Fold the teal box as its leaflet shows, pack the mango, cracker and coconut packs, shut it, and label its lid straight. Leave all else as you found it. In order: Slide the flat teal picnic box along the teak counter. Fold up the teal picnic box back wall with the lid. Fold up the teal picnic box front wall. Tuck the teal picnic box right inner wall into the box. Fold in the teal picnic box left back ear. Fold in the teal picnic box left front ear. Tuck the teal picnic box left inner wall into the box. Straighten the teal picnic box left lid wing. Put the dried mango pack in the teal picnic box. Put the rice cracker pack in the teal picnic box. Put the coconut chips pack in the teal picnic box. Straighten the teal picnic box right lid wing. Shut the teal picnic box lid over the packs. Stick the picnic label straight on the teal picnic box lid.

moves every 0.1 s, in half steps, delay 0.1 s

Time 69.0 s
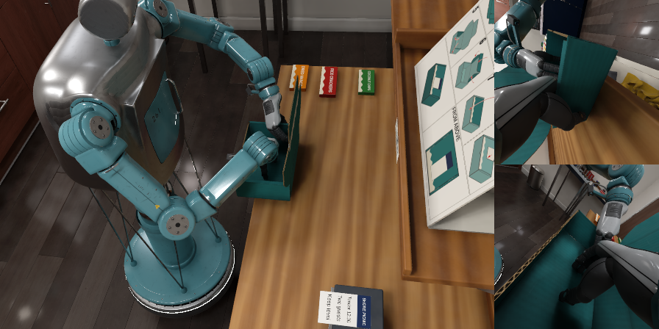C550 R490776478500600500528500596054t516507625i521576626m504575625e429750418 L507774507558581491521495598004t515461622i521442624m504442625e453737596

R499496498t501527496i500488498m500495499 L498510500502500476500m500507496
R500492500t501522496i499490498m500495499 L498512500504500476500
Rt499495501i500505501m500503501 L498510500504502483500i500506498
L500510502502502490500t502486495m500507497
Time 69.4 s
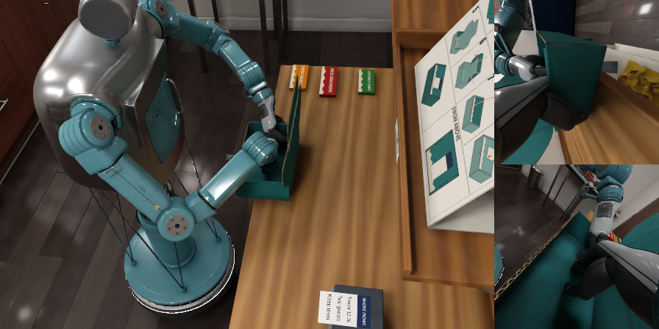C550 R489775477500600500528500596023t516530622i521566624m504571624e429750418 L507774506571570492520490597004t516461623i521442624m504443625e449740597

Li500506498
hold
R502500500i500501500 L503512503
R522500493 L523510498497498505500
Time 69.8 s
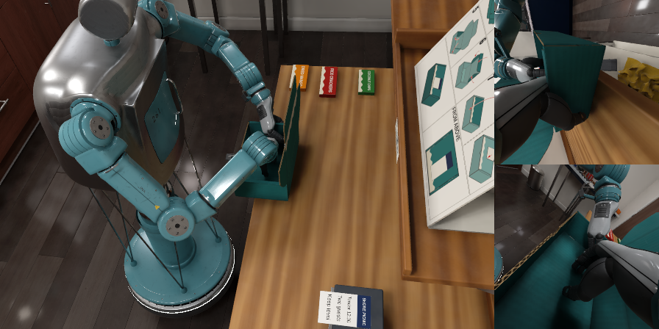C550 R489775477500600500528500596041t515519625i521575625m504575626e429750418 L507774506573568492521489597004t516462623i521442624m504443625e449740597

R551500486 L554506491493498519500
R571500481500498500500e549460496 L576500485491498529500
R576502478e552454497 L579496481492498533500i499505499
R552500482 L555496487494498523500
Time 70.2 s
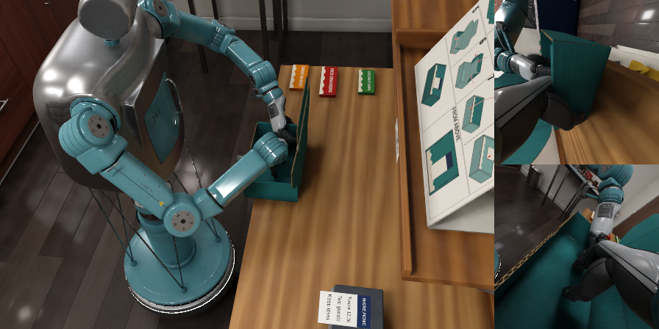C550 R496775476500600500528500596042t515518625i521575625m504576626e435745418 L514774505566575491521494598004t515462623i521442624m504443625e456736593

R520500495 L524498494496500509500
hold
Lt500491497i500505498m501506497
Lt500493498m501505498
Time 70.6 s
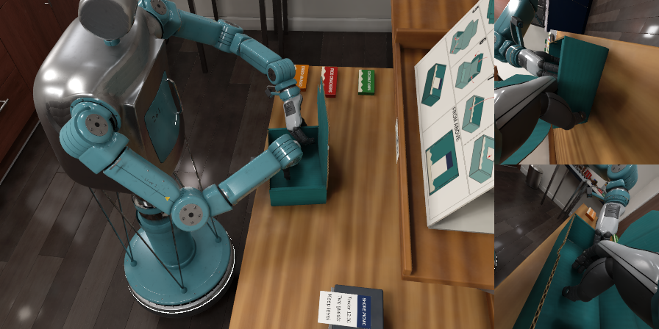C550 R505775473500600500527500596042t515518625i521575625m504576626e439741418 L522774502554583488521500598004t516460623i521440625m504443625e462734589

B505504500
Li500504499m500505498 B515513499
B526522499
Lt500491497i500505499m500507498 B531526499
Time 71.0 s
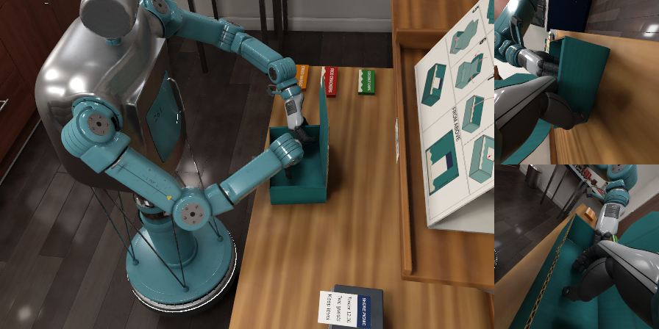C550 R507775474501600500528499596042t515518625i521575625m504576626e442741420 L525773504555583488521500598005t516461623i521440625m505443625e465734590

B528523499
Lt500489496i500506498m500507497 B517514499
Lt501487495i500507497m500508496
Lt501485494i499508497
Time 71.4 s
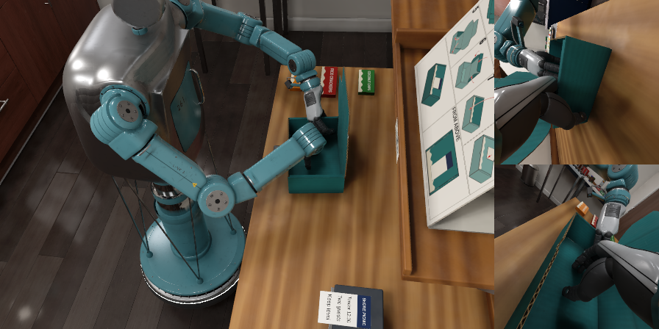C550 R522775482500600500528500596042t515518625i521575625m504576626e455741427 L539774511555583488521501598004t516461623i521441625m504443626e479734597

Lt500490496i499504498m500506497
Lt500491497i500504499
hold
Lm501506497
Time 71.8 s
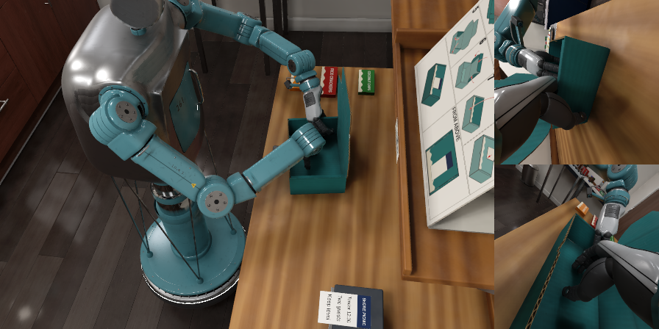C550 R521775481500600500528500596042t515518625i521575625m504576626e455741427 L538774511555583488521500598004t516461623i521441625m503443625e478734597

L500500500
hold
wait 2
B500498502
R498500501500502500500 L500500502500502500500 B501495505
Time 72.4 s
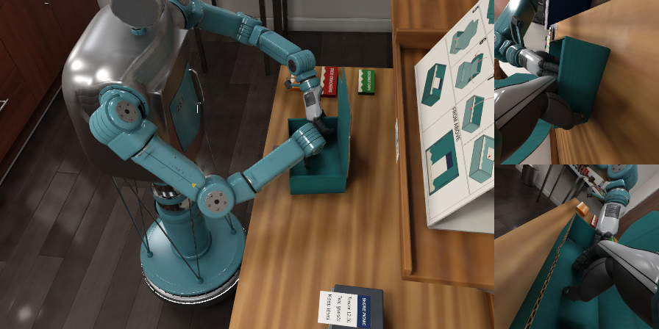C550 R521775481500600500528500596042t515518625i521575625m504576626e455741427 L538774511555583488521500598004t516461623i521441625m504443625e478734597

R495500503500504500500 L500500502500504500500 B502493507
R495500503500504500500 L500500500500504500500 B502491508
R495500505500504500500 L500500500500504500500 B503490510
R493500504500504500500 L498500501500504500500 B503488512
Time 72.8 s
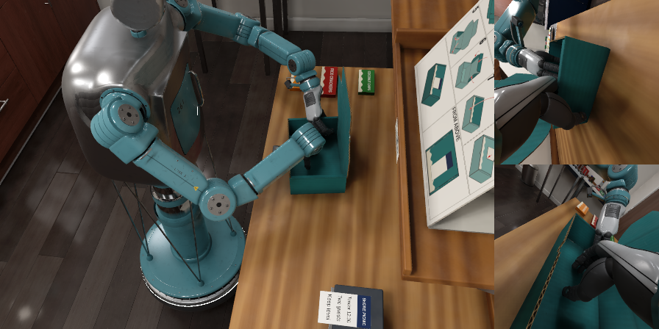C550 R521775481500600500528500596042t515518625i521575625m504576626e456742425 L538774511555583488521500598004t516462623i521441625m504443625e477734596

R495502505500506500500 L500500502500506500500 B504487514
R495500505500506500500 L500500502500506500500 B504486514
R492500506500506500500 L499500504500506500500 B504486514
R492500506500506500500 L499500504500506500500 B503486514
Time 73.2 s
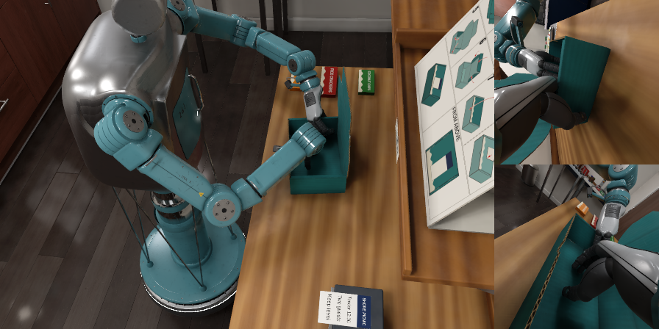C550 R521775481500600500528500596042t515518625i521575625m504576626e458743421 L538774510555583488521500598004t516462623i521441625m504443625e474733594

R492500506500506500500 L500500502500506500500 B503486514
R495500505500506500500 L498500501500506500500 B504487514
R495500505500504500500 L500502502500504500500 B504488512
R495500505500504500500 L501502504500504500500 B503489510
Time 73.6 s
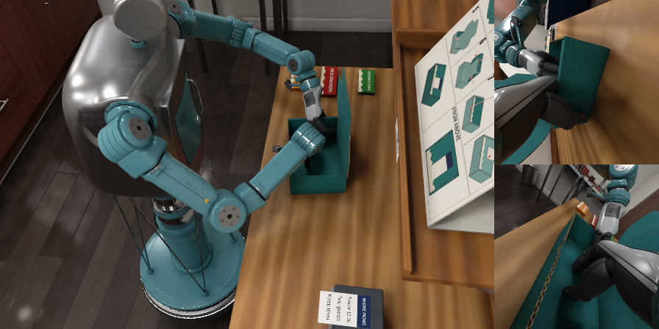C550 R521775481500600500528500596042t515518625i521575625m504576626e461744417 L538774510555583488521500598004t516462623i521441625m504443625e471732591

R495500503500504500500 Lt499490496 B502491509
R496500501 L498500501500502500500 B501494507
R497500503500502500500 B501496504
L500500502t499491497 B501498502
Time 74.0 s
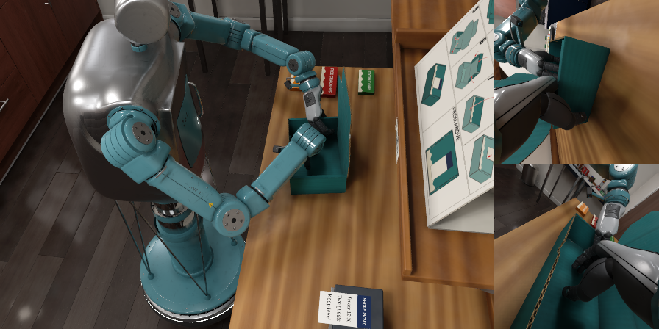C550 R521775481500600500528500596042t515518625i521575625m504576626e463745415 L538774511555583488521500598004t516461623i521441625m504443625e469732589

hold
hold
hold
hold
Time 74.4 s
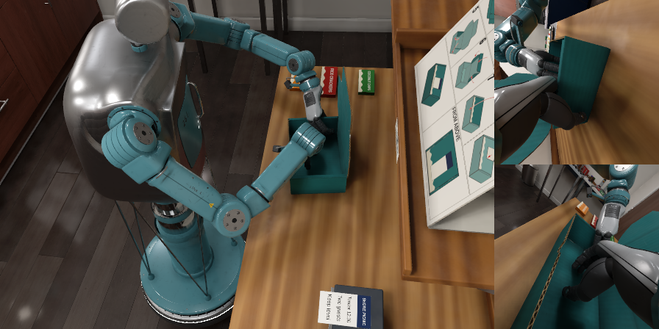C550 R521775482500600500528500596042t515518625i521575625m504576626e463745415 L538774511555583488521500598004t516462623i521441625m504443625e468732589

Lt499491497
Lt499496499i500502499m500503499
L500498500t500501500i500499500m500499500
hold
Lt500502500i500498500m500498500
Lt500502500i500498500m500498500
Lt500504500i500496500m500496500
Lt499510500i500491500m500489499
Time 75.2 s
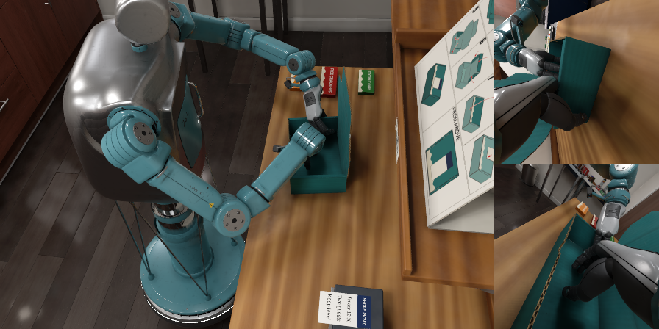C550 R521775482500600500528500596042t515518625i521575625m504576626e463745415 L538774511555583488521500598009t516464623i522439625m504441626e468732589

Lt499516501i500486500m500485500
Lt499520501i500483500m500482500
Lt500521500i500482500m500482500
Lt500514500i500488500m500487500
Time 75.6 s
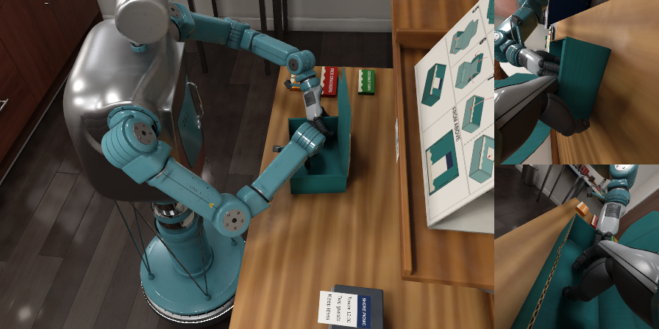C550 R521775482500600500528500596042t515518625i521575625m504576626e463745415 L538774511555583488521500598039t515479624i522425625m504426625e468732589

Lt500508500
hold
hold
hold
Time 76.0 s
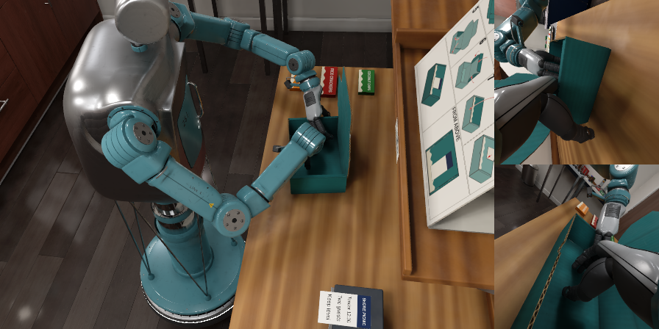C550 R521775481500600500528500596042t515518625i521575625m504576626e463745415 L538774511555583488521500598066t515494624i522413625m504413625e468732589

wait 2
L500498500
L489482503
L474462506
L464438503501492504500
L463420501501480511500
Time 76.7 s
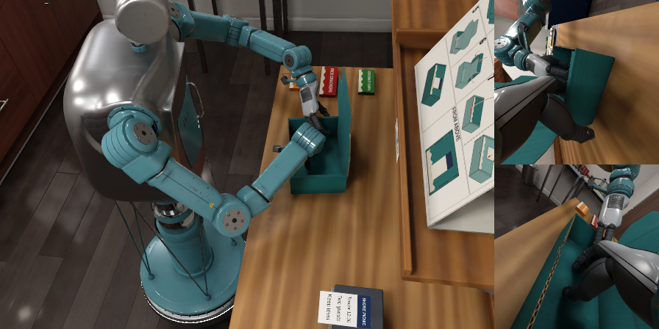C550 R521775482500600500528500596042t515518625i521575625m504576626e463745415 L535768512555583489520500598066t515494624i522413625m504413625e467731591

L471424507498476516500
L482440522495476521500
L496458540491478527500
L504476555487482528500
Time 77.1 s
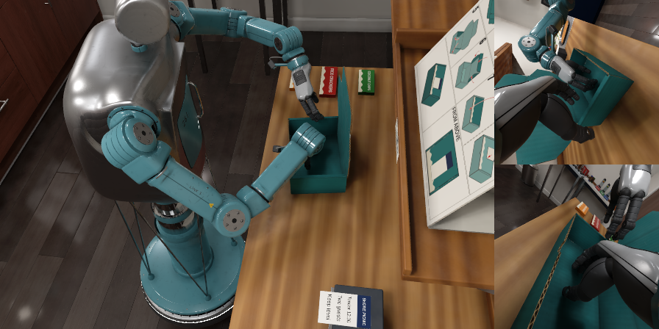C550 R521775481500600500528500596042t515518625i521575625m504576626e463745415 L529753515545589496502504600066t515494624i522413625m504413625e468726595

L511484563484484529500
L511486563484484531500
L511488563484484529500
L511488563484482529500
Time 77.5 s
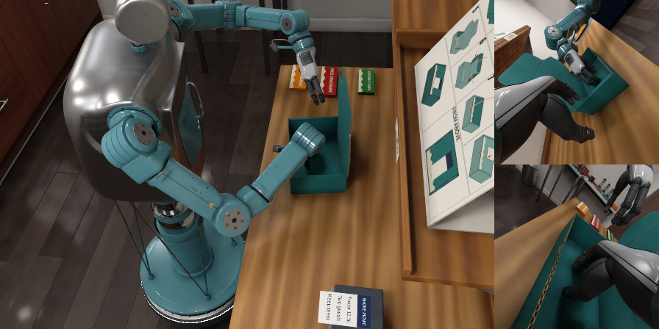C550 R521775482500600500528500596042t515518625i521575625m504576626e463745415 L530750528525596489488514598066t515494624i522413625m504413625e465721601

L514488557484482529500
L519490548482484528500
L526492536480486528500
L534494521479486526500
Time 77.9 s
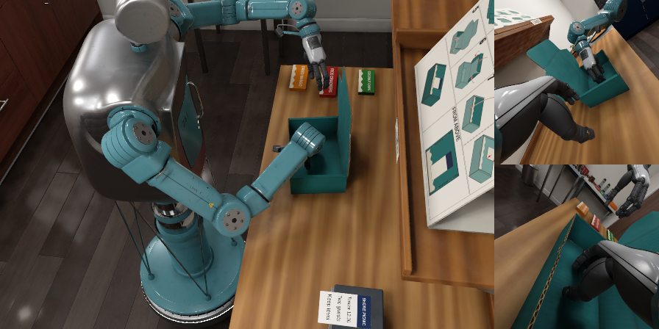C550 R521775482500600500528500596042t515518625i521575625m504576626e463745415 L533748539506597478472523593066t515494624i522413625m504413625e463719604

L541498510479486526500
L544498505477486525500
L547500502476486523500
L548500500476486523500
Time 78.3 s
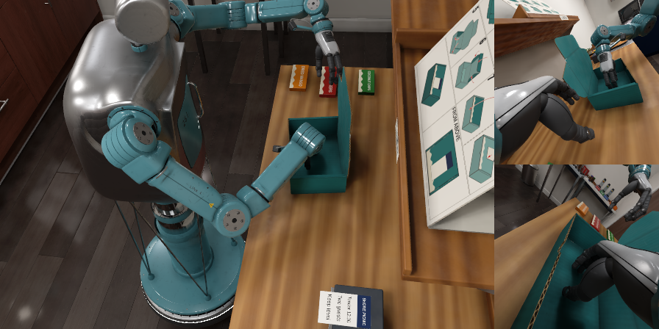C550 R521775481500600500528500596042t515518625i521575625m504576626e463745415 L541746541491592461457531585066t515494624i522413625m504413625e469721598

L539508483478488521500
L529516460480490520500
L516520453486494513500
L506516460492498506500
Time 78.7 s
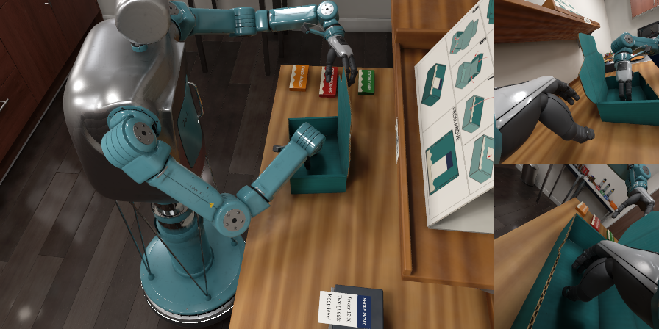C550 R521775482500600500528500596042t515518625i521575625m504576626e463745415 L548748535481582446446537575066t515494624i522413625m504413625e476722589

L502510478497498503500
hold
L500502500500500500500
hold
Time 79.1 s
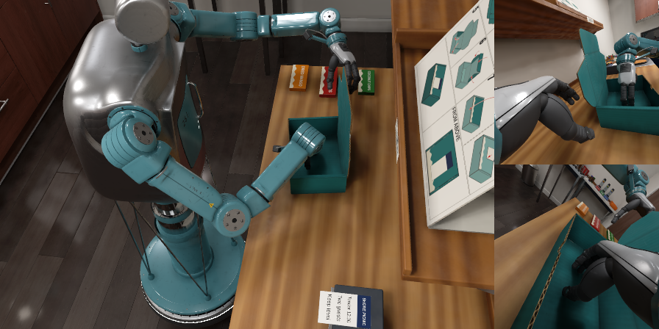C550 R521775482500600500528500596042t515518625i521575625m504576626e463745415 L548750530479580444444537574066t515494624i522413625m504413625e477724585

hold
R505506497500494500500 L495500497
R512512493500486500500 L487500493
R517516490500482500500 L482500491
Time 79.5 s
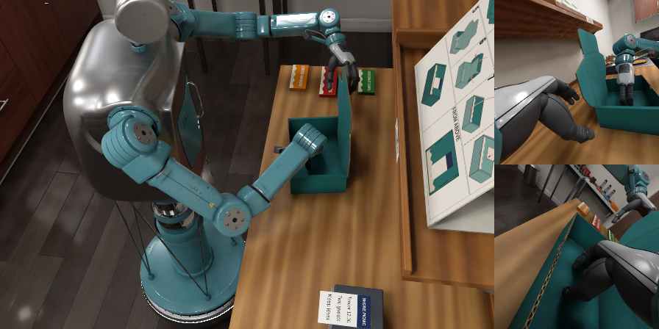C550 R522776481500600500525500597042t515518625i521575625m504576626e464745415 L548750530479580444444537574066t515494624i522413625m504413625e477724585

R519518490500482500500 L480502491
R515520491500486500500 L467506493497496495500
L446510494494492490500e432526555
Rt495499500 L434510483491488485500e420528556
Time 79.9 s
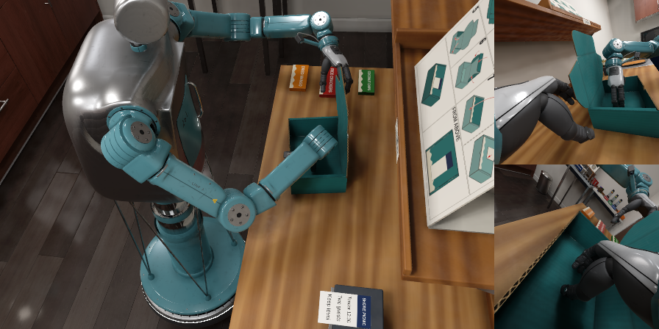C550 R524776480500600501514499599041t519519624i521575625m504575625e467742416 L543750528482580443444539573066t515494624i521412625m504413625e472727589

Rt494499500 L436510467490486483500i500501500e423528542
Rt494499500 L449508450488486482500e439528521
L463508437488488482500
Rt495500500m501500500 L481506437491490485500
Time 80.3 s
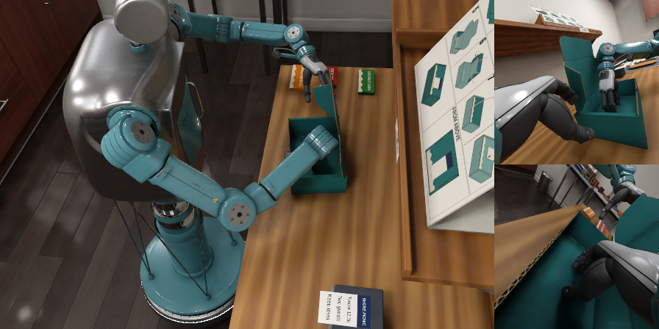C550 R525776480500600500514500599042t516518624i521575625m504575625e468742416 L530752521500577436442552563066t515494624i520413625m504413625e456733599

L498504444493492488500i502500501
L506502462496494493500
L506502483
Ri499501500 L503502513503504503500i500499500
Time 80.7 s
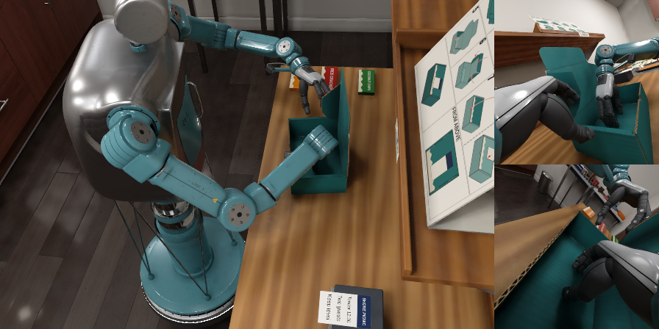C550 R525776480500600500514500599042t515518624i521575625m505575625e467742416 L529753511509574433442559557065t515494624i522413626m504414625e453738596

Rm499501500 L503500544506510510500
R501520496 L521496570508514517500
L543492581512516519500i499499499
Rt498500500 L540492560508514517500
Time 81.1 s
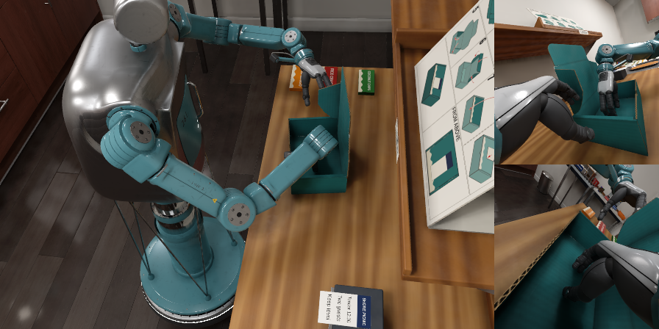C550 R525776480500600500514500599042t514518624i521576625m504576625e467742416 L531752522498577436442551564066t515494624i522413626m504413625e454735598

L520496526
hold
Ri500500501
Rt498500501
Ri501500501m500500501
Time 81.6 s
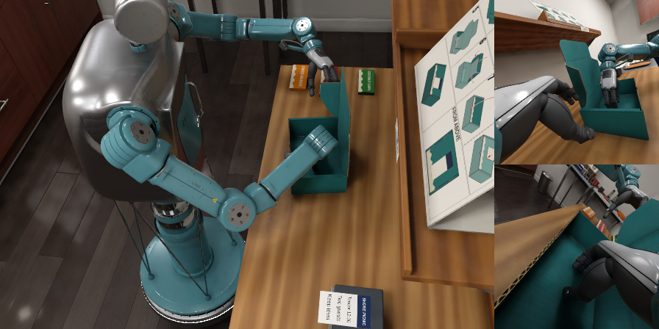C550 R525776480500600500514499599043t514518624i521575625m504576625e468742416 L534751527491578438443547568066t515494624i521413625m504413625e460731597

R499520496m500499500
Rt498500500m500499500 L504504501
hold
hold
R497490495t498499500 L497504518508492502500t500501500m500499500
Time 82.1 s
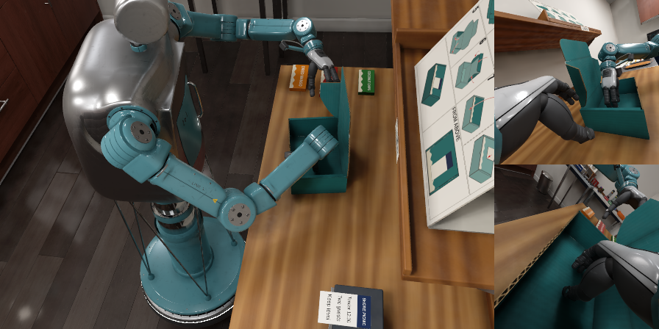C550 R525776480500600501514499599042t515519625i521575626m504575625e468742416 L534752528491578438443547568066t515494624i521413625m504413625e460732597

R496458491500500500500t498493500i500506499m500506500 L490506539515484504500t500506500i500494500m500493500
R496420483506504500500t501488500i500512499m500512500 L486506548518482503500
R493404471511506499500t502484500i500516500m500516500 L486508546518482503500t500505500e471466542
R493404463513508497500t502483500i500516500m500517500 L489510545517482504500
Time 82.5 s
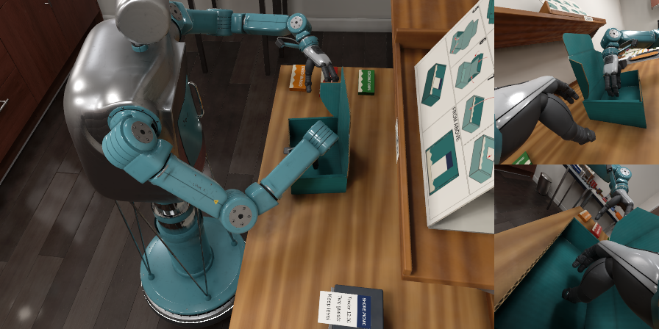C550 R524767478500600502515498599053t513513625i521581625m504581625e468740413 L533753535495583445436540566075t515498624i521408625m504408625e455728603

R494414457517510496500 L489510545515484504500
R496430451523512491500 L486508546515484504500
R497448446528514489500 L488508546517482504500
R500456442530514487500 L489510545517482504500
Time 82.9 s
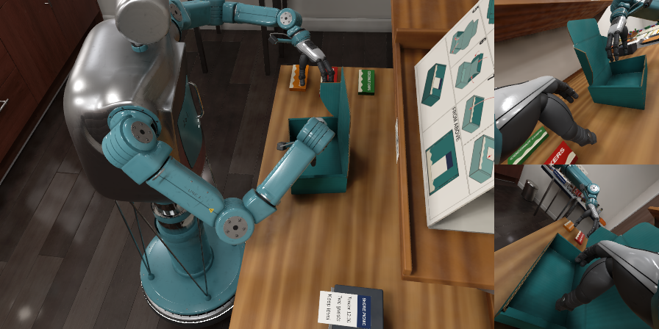C550 R523749469505599515522484596086t515496625i521597626m504597626e466739404 L530755545499589455427530561079t515500624i521407625m504406625e449721611

R502458443530516487500 L489508545518482503500
R500460442530516487500 L489510545517482504500
R500460442531516485500 L489510545517484504500
R500460442531516485500 L489510545517484504500
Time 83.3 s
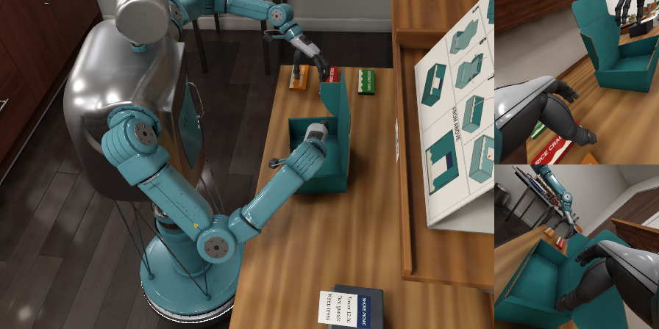C550 R524739457518592535530461587086t515496625i521597625m504597625e456743395 L528757555502595468418520554079t515500624i521407625m504406625e444713616

R500460442530516487500e455522490 L489508545517482504500
R500462444530516487500 L489510545517482504500
R500462444531514485500 L489510545518482503500
R502462443531514485500 L489510545518482503500
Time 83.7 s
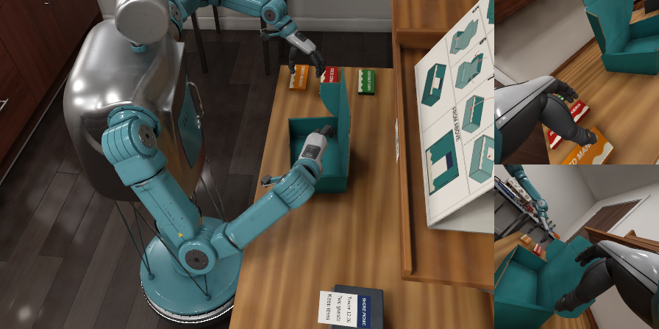C550 R524729445533579552534439571086t515496625i521597625m504598625e446747392 L525759565502598480411511544079t515500624i521407625m504406625e440706619

R506462444530516487500 L490510545517482504500
R526472447523512491500 L490510547517484504500
R546482450514508493500 L489510543515484504500
R547490462 L492508531512488503500
